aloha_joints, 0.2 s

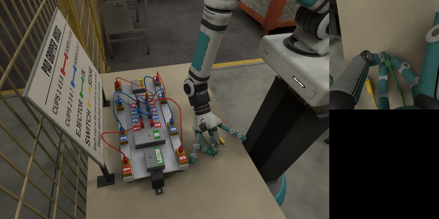R joints 0 54 119 72 47 9, 417 172 23, -15 69 -71, 15 -69 -71, 14, tips 0 -5 145, 111 -36 131, 13 15 145, -13 15 146, -113 -37 129. Torso joints 806. Base. Camera 695 518 668, -16 -67 -73, -97 22 1
[0.006, 0.945, 2.083, 1.248, 0.818, 0.149, 0.09, 0.000, -0.005, 0.145, 0.111, -0.036, 0.131, 0.013, 0.015, 0.145, -0.013, 0.015, 0.146, -0.113, -0.037, 0.129, 0.806, 0.000, 0.000, 0.000]

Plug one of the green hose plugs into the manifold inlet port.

[0.005, 0.948, 2.082, 1.250, 0.820, 0.148, 0.03, 0.000, -0.003, 0.143, 0.111, -0.036, 0.130, 0.008, 0.012, 0.144, -0.007, 0.011, 0.143, -0.110, -0.036, 0.132, 0.806, 0.000, 0.000, 0.000]
